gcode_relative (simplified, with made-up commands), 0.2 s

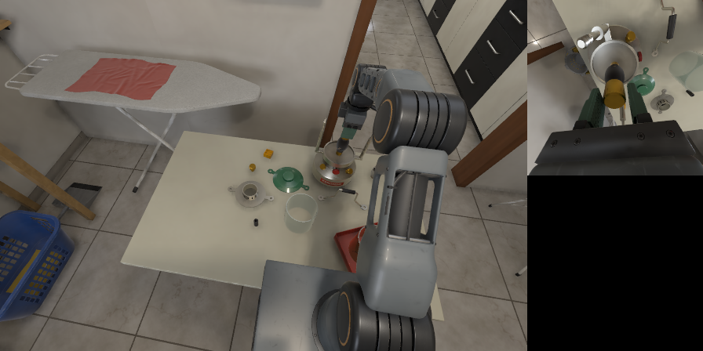R 621 -11 235, 0 0 -100, -99 12 0, 38. Base. Camera 11 177 812, 56 8 -83, 15 -99 0

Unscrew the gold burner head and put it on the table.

G91 G1 X0.0 Y0.0 Z0.0 A0.0 B0.0 C-9.6 S0.0
